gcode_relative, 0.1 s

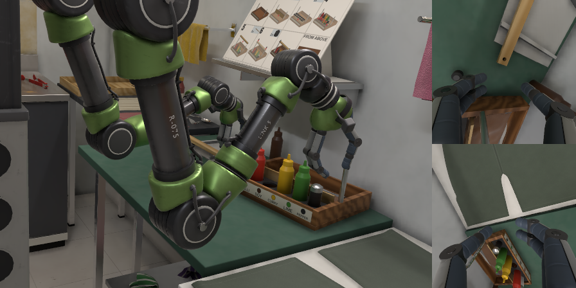R 532 -225 226, 24 -6 -97, -94 24 -25, 39, tips 0 -28 145, 12 27 146, -12 27 146. L 675 334 99, 33 12 -93, 88 32 36, 57, tips 0 38 146, 12 -37 146, -12 -36 146. Base. Camera -210 -881 532, 53 80 -28, 84 -53 10

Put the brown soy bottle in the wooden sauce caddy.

T1 G91 G1 X0.0 Y0.0 Z0.0 A0.0 B0.0 C0.0 S39.0
T2 G91 G1 X14.7 Y3.5 Z-2.4 A0.0 B0.0 C0.0 S57.7
